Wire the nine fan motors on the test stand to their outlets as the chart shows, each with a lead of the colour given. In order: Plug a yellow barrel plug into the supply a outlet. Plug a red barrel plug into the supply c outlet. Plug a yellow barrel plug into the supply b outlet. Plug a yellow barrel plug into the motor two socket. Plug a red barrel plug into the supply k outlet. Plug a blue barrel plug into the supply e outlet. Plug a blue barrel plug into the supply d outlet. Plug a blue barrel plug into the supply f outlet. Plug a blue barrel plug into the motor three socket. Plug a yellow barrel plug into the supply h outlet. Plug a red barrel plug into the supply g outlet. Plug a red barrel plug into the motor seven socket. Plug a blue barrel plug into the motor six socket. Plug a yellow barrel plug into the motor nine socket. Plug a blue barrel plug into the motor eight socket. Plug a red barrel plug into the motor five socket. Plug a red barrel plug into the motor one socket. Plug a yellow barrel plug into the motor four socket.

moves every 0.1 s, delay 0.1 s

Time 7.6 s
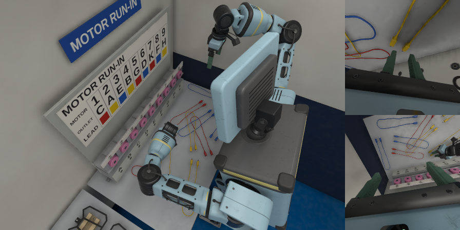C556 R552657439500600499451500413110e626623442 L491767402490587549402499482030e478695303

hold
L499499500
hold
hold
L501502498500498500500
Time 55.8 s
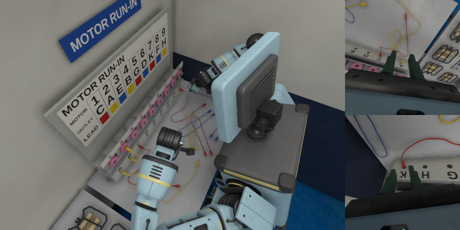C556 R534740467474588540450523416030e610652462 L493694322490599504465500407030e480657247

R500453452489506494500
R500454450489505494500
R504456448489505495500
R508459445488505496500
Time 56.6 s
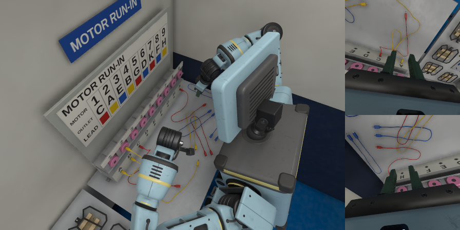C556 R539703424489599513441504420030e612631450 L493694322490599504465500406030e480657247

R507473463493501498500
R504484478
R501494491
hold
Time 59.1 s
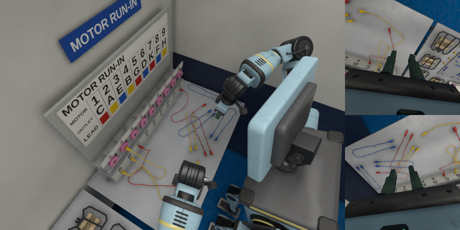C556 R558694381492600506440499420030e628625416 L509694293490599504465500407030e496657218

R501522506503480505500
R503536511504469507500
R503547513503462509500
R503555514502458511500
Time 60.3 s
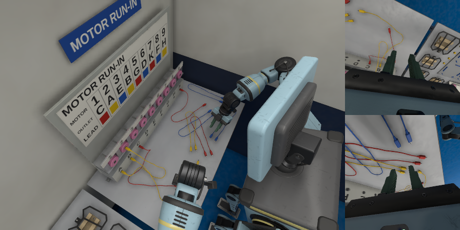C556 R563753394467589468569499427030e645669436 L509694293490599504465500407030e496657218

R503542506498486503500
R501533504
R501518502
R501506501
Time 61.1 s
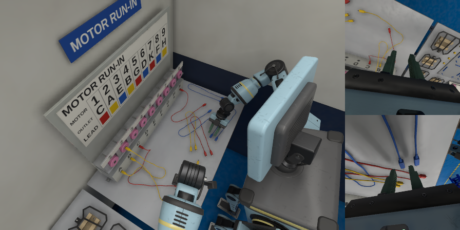C556 R564770396470587460580500440030e638675438 L509694293490599504465500407030e496657218

R499516498
R500512500
hold
hold
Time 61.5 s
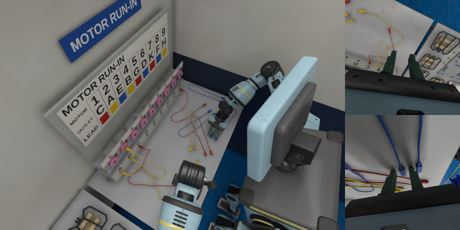C556 R564776396471587460580499440030e633677438 L509694293490599504465500407030e496657218

hold
R499501500500500500470
hold
R500501500
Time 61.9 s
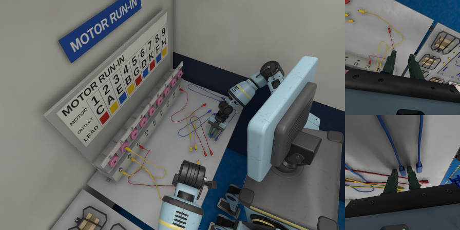C556 R563776396470587460580500440015e633677438 L509694293490599504465500407030e496657218

hold
hold
hold
R500493500
R499486500501502500500
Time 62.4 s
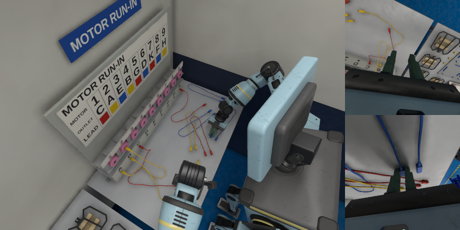C556 R564775396471587460580499440012e633677438 L509694293490599504465500406030e496657218

R497481502501509501500
R495480505502517502500e517494498
R494484506503522502500e519502498
R494489507503523502500
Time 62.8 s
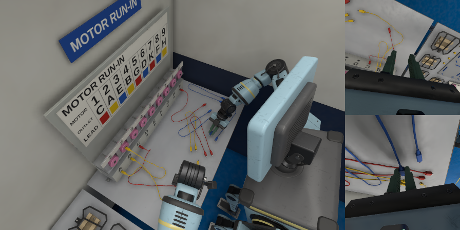C556 R562768397463587468569503427012e638674438 L509694293490599504465500407030e496657218

R493491507503523503500
R493491507503524503500
R492491509504526502500
R492491511504529501500
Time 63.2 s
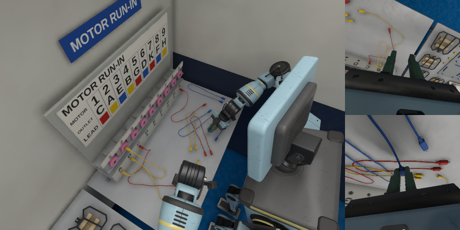C556 R559764400452587488539509408012e644677437 L509694293490599504465500407030e496657218

R491490511505531502500
R491490513506536501500
R491489515507540500500
R491488516507544498500e438488498
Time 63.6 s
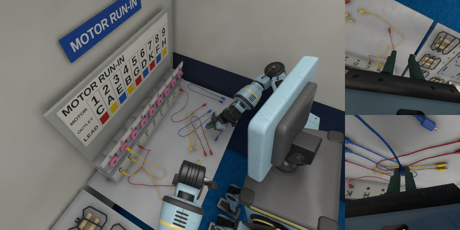C556 R556759406452586519491517402012e638679438 L509694293490599504465500407030e496657218

R492488516507547497500e424474490
R493488515507542496500e433474486
R495488512506533496500
R498492507503521497500
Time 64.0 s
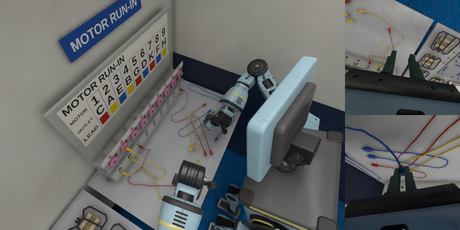C556 R552754412477583551437527427012e611671435 L509694293490599504465500406030e496657218

R500497503501509499500
hold
hold
hold
B502500505
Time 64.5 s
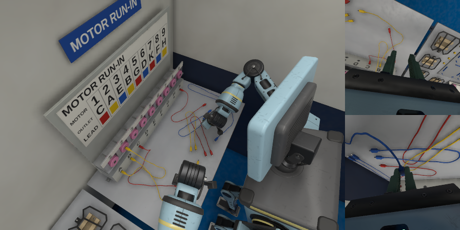C556 R552753413486583555429530437012e605670433 L509694293490599504465500407030e496657218

B506499518
B511498536
B516498552
B519498562
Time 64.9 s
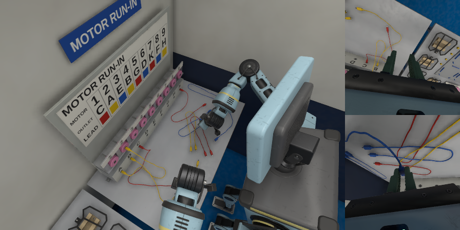C556 R544752411482582554432529433012e596670434 L508694289490599503469500405030e498657214

B521497566
B520497564
R500500500 B517498557
B513499545
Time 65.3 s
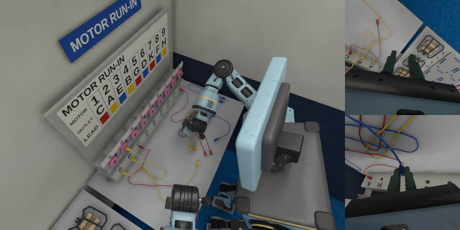C556 R515753401473583550446530421012e562670433 L503694274490599501488500401030e508657198

B509499529
B504499512
hold
hold
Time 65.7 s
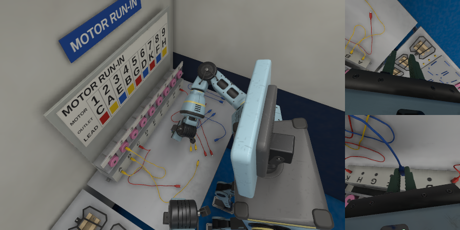C556 R502753394468583547454530416012e546670429 L501694266490599500498500400030e515657191

hold
hold
hold
hold
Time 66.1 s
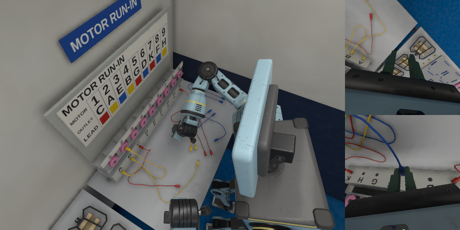C556 R503753394468583547454530416012e546670430 L502694266490599500497500400030e514657191

hold
hold
hold
hold
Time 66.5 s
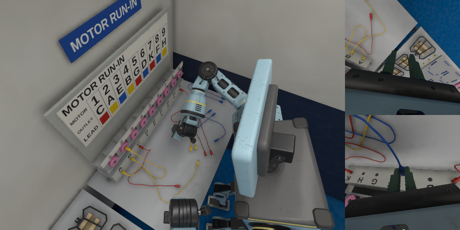C556 R503753394468583547454529416012e546670430 L502694266490599500497500400030e514657191

hold
R487504508
R472509517
R459516525500501499500
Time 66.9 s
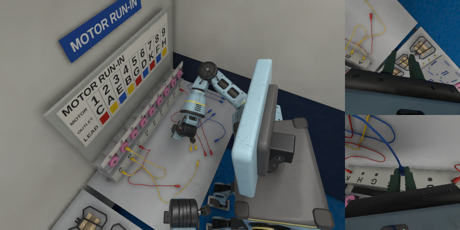C556 R501753395468583547454530416012e546670430 L502694266490599500497500400030e514657191

R453521528
R459523524
R470520517
R484512508
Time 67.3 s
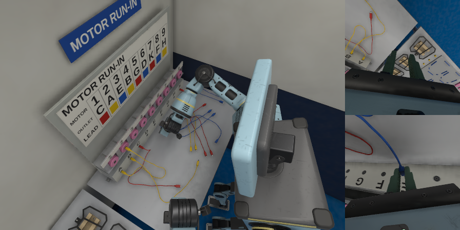C556 R483761406470583547453530417012e542673427 L502694266490599500497500400030e514657191

hold
R500500500
hold
hold
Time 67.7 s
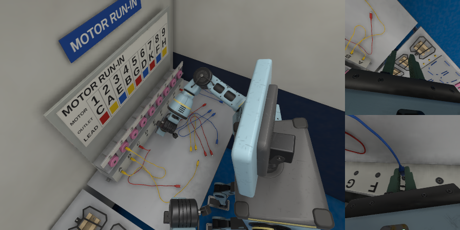C556 R479765408470583547453530417012e541675426 L502694266490599500497500400030e514657191

R498500501501500501500
R495500503
R495500503
R495500503
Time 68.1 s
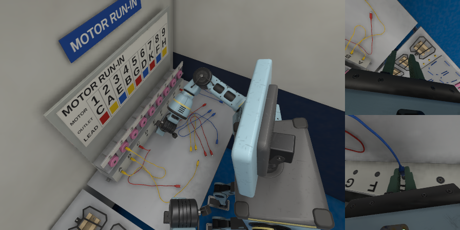C556 R478765409469582548453531417012e541675425 L502694266490599500497500400030e514657191

R495500502
R495500502
R495499503
R494500504500499501500
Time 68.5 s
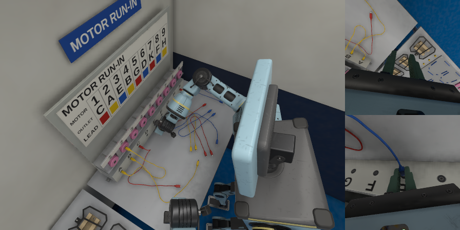C556 R476765410469582548453531417012e540675425 L502694266490599500497500400030e514657191

R493500504
R491500505
R490500505
R489500506e500503500
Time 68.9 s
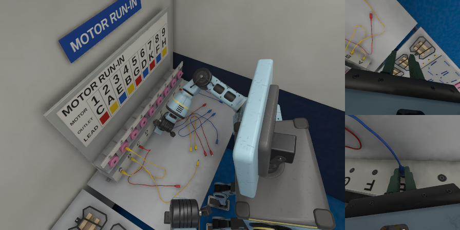C556 R475765411469583547453530417012e540676425 L502694266489599500497500400030e514657191

R490499505e500503500
R488499507e498504499
R499501501500500500500
R499500501501500502500
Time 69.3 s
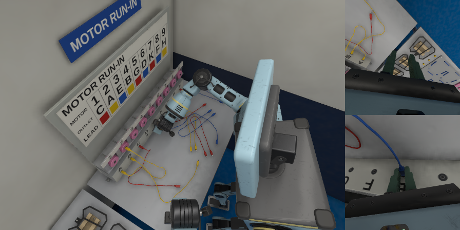C556 R474765411470583547454531417012e540676425 L503694266489599500497500400030e514657191

hold
R498500501
hold
hold
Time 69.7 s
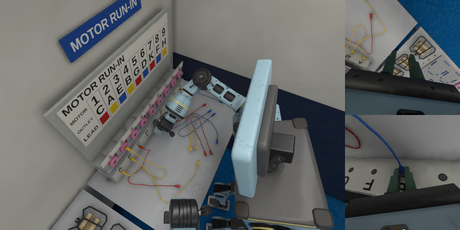C556 R474765411469582548453531417012e540676425 L502694266489599500497500400030e514657191

hold
R499499500
R501499499
hold
hold
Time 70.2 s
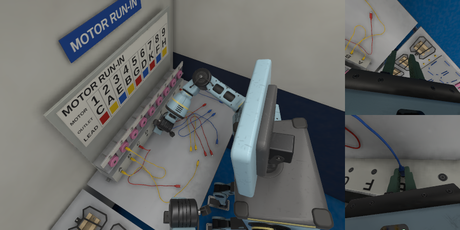C556 R474765411469582548453530417012e540676425 L502694267490599500497500400030e514657191

hold
R501499499500499501518
hold
hold
hold
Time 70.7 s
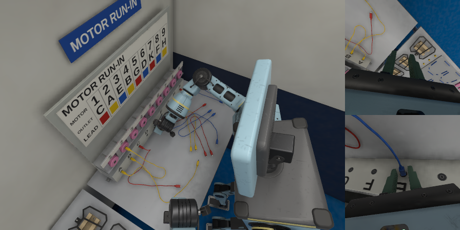C556 R475764411468582547454530417030e540676425 L502694266490599500497500400030e514657191

R502496498
R505488493
R513481490500501500500
R524477489500503500500
